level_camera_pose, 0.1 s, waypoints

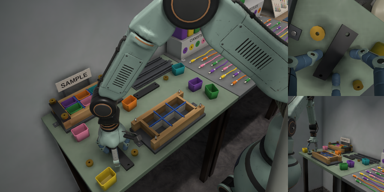R -131 690 471, 0 100 0, -76 0 -65, 58, tips 0 -37 146, 33 19 147, -32 19 147. Base. Camera 1496, -3 67 74, 100 5 0
R467672368500600500424500435058t500500500i500500500m500500500 B500500500

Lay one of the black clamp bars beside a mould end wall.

R467675368500600500424500436059m499500500
